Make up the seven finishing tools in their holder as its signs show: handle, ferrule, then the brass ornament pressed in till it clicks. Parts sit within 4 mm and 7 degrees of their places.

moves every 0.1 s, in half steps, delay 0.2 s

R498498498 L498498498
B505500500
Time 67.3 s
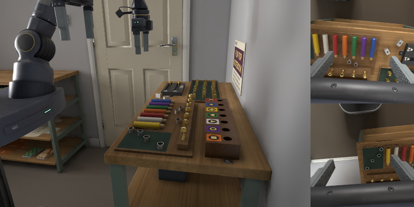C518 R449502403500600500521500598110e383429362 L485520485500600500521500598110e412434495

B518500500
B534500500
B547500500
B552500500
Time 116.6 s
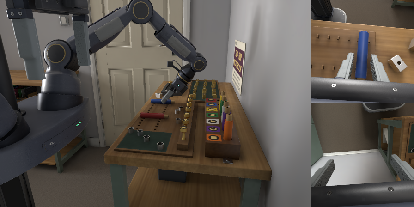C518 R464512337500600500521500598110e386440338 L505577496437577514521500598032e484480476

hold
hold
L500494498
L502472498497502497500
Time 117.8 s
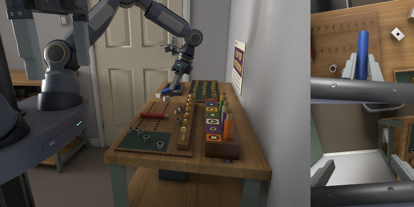C518 R464512337500600500521500598110e386440338 L518560488468595500541514590020e472464481

L567468459468522458500
L566468457468522458500
L566472455468520458500
L568474455466520458500
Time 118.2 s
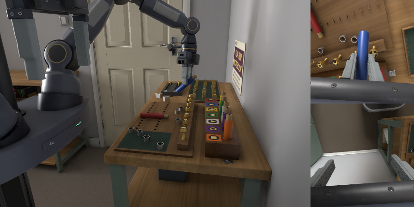C518 R464512337500600500521500598110e387440338 L532553479497598480560518578020e465459487

L568478455468522458500
L566484453468522458500
L566490453468522458500
L567504453466522458500
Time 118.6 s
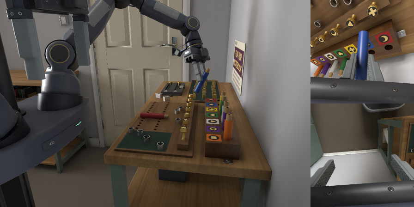C518 R464512337500600500521500598110e387440338 L547548469520588457577513563020e464462494

L560520456469520462500
L541536471480512474500
L519544486489506486500
L505530493
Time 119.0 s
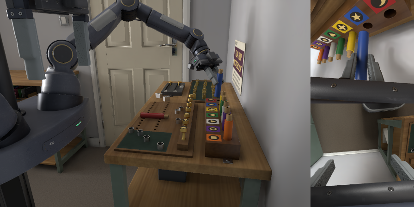C518 R464512337500600500521500598110e386440338 L561550460535567435588502548020e470473503

hold
hold
hold
L498504498
L498508498
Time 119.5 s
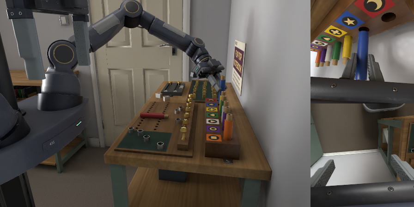C518 R464512337500600500521500598110e386440338 L563555459536564432588500547020e472480506

L498510500
L496514501
L496522501
L498530498502500498500
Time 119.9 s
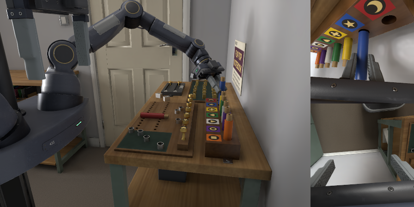C518 R464512337500600500521500598110e386440338 L563556459536564432588500547020e473481506

L498534500e512518497
L498534498500500500500
L498524498
L498514500
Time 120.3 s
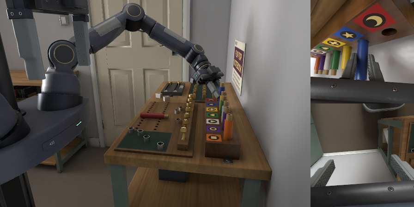C518 R464512337500600500521500598110e386440338 L562563459536564433588499547020e474484506

L498506500
hold
hold
L498502500500500500512
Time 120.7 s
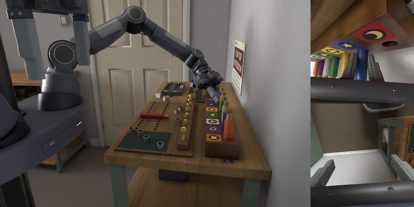C518 R464512337500600500521500598110e386440338 L562567459536564432588499547020e475487507

hold
hold
hold
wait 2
L491486508
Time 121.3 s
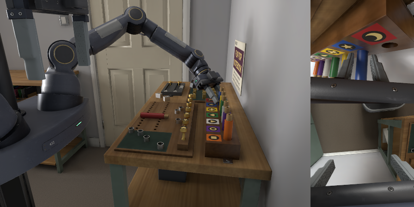C518 R464512337500600500521500598110e387440338 L562567459536564432588500547032e476487507

L481470527502498502500
L466462534508494510500
L447466528520488524500
L435478510526482535500
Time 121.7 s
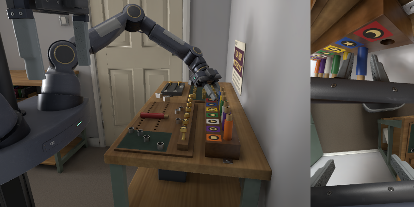C518 R464512337500600500521500598110e386440338 L560564463536565434588500548032e474485508

L430486499531478540500
L431494492532478542500
L430496489532478544500
L430498487532478544500
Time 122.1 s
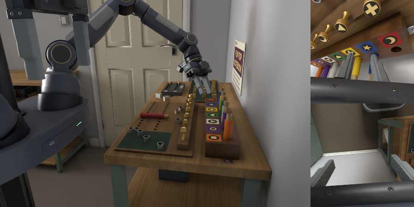C518 R464512337500600500521500598110e386440338 L547560464525584452579511560032e468468498

L429500485534478542500
L427502483534478544500
L429502483534478544500
L430504480532478544500
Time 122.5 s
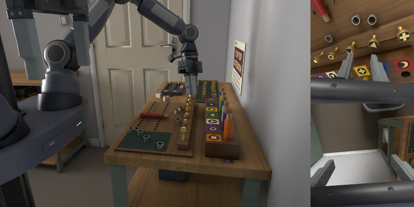C518 R464512337500600500521500598110e387440338 L532560462502597476563518576032e466459483

L430506478532478542500
L428508479534478544500
L427508477534478544500
L434512478532478542500
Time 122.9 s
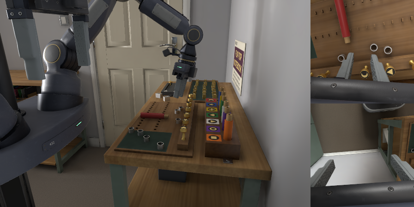C518 R464512337500600500521500598110e387440338 L517561457473596497543515589032e469459470

L433518476532478542500
L442528480526482535500
L460538484515488523500
L476536491507492513500
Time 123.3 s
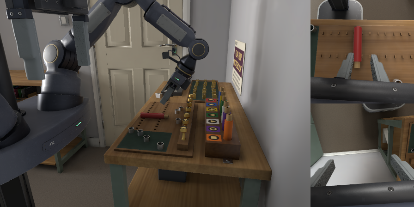C518 R464512337500600500521500598110e386440338 L503564452444582512525503597032e475466458

hold
L496502501500500500500
L498498500
hold
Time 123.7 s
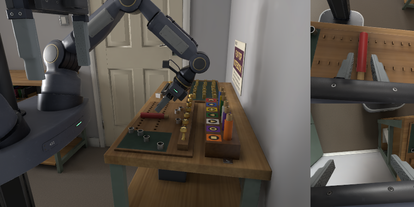C518 R464512337500600500521500598110e386440338 L499570451437576513521500598032e479472453

hold
hold
L500500502
hold
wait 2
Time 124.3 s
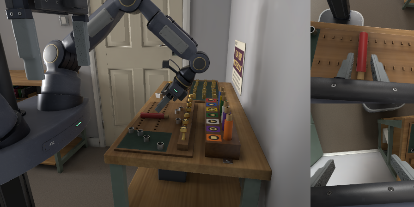C518 R464512337500600500521500598110e386440338 L499570451437577513521500598032e479472453

L490518502
L480536504
L479538505
L484528503500500500478
L490516502
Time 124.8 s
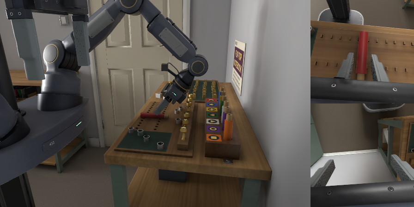C518 R464512337500600500521500598110e386440338 L497574451437576513521500598032e480473453

hold
hold
hold
hold
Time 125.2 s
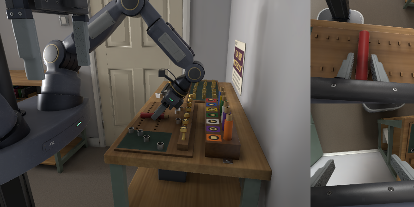C518 R464512337500600500521500598110e386440338 L495578451437576513521500598025e481475453

L500494502
L503472503497502497500e487480499
L511446506494504491500
L531434510485510479500
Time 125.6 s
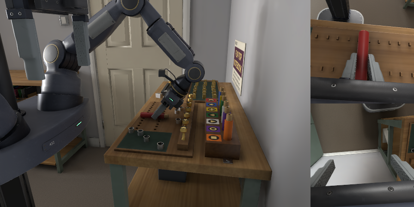C518 R464512337500600500521500598110e386440338 L496578451437576513521500598020e481475453

L551436518474518467500
L564446523469522460500
L573452523468522458500
L575460523468522458500
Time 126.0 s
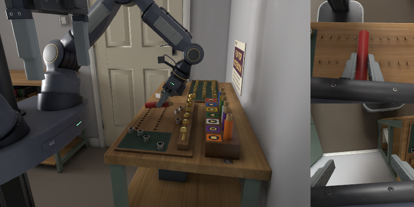C518 R464512337500600500521500598110e386440338 L502566453450586509529507595020e473464458

L579462524468522456500
L579466524468522456500
L579468524468522458500
L581470525468522458500
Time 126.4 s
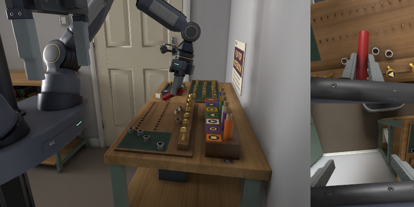C518 R464512337500600500521500598110e387440338 L518557458479598493548517586020e466456471

L581472525468522458500
L581476523468522456500
L581480523468522456500
L581484523466522458500
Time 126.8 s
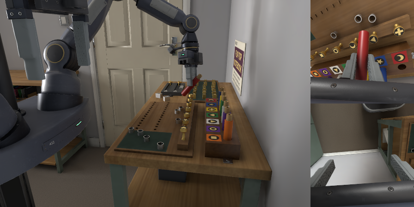C518 R464512337500600500521500598110e387440338 L536551464506595471567518572020e463457484

L583490525466522458500
L579504524468522458500
L575520523471520461500
L551536518480514474500
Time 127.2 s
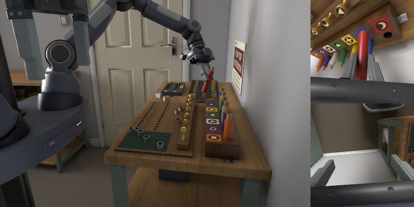C518 R464512337500600500521500598110e386440338 L554547469527580447582510557020e467466497

L526544509489506486500
L508530500
hold
hold
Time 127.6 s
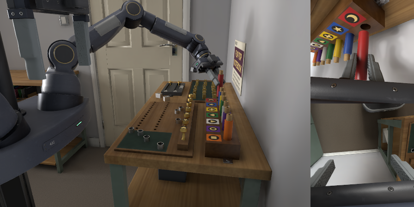C518 R464512337500600500521500598110e386440338 L565554473536565433588500547020e473482506

hold
hold
hold
L497498497
hold
